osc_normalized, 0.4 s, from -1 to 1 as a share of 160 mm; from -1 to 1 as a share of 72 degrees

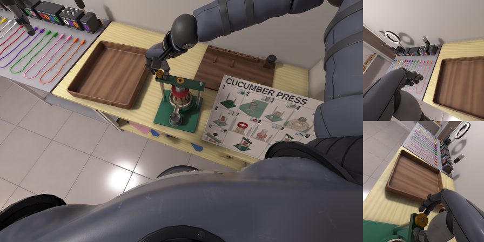R 508 -14 211, 0 -1 -100, 72 69 -1, 33, tips 15 23 124, 23 71 125, 7 71 125, -10 41 65, -22 40 58. L 552 269 431, 1 0 -100, -97 -26 -1, 96, tips 15 12 123, 21 -106 124, 4 -106 125, -13 -107 122, -28 -104 102. Base. Head -12 66. Camera 108 -13 653, 40 -8 -91, -21 -98 0

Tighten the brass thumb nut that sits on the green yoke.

[0.000, 0.004, 0.005, 0.000, -0.003, 0.332, 0.32, 0.000, 0.000, 0.000, 0.000, 0.000, 0.000, 0.000, 0.000, 0.000, 0.000, -0.007, 0.005, 0.004, -0.003, 0.006, 0.000, 0.000, 0.000, 0.000, 0.000, 0.000, -1.00, 0.000, 0.000, 0.000, 0.000, 0.000, 0.000, 0.000, 0.000, 0.000, 0.000, 0.000, 0.000, 0.000, 0.000, 0.000, 0.000, 0.000, 0.000, 0.000, 0.000]
